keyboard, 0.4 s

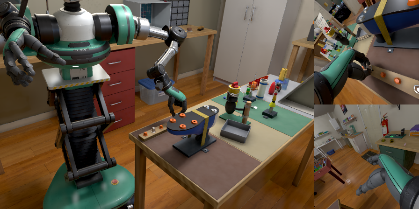R -254 205 557, 81 54 -25, -26 -6 -96, 96, tips 15 -12 123, 21 106 124, 4 106 125, -13 107 122, -28 104 102. L 116 557 975, 0 100 0, -100 0 4, 8, tips 16 -37 124, 24 -63 124, 6 -57 125, -10 -40 61, -21 -40 56. Base. Camera 614, 2 46 89, 100 -5 0

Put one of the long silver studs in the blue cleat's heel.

L> d2 r22 s1 q3 x8 thumb 0 -3 0 index -1 1 0 middle 0 2 0 ring 0 -1 -4 little 0 -1 -2
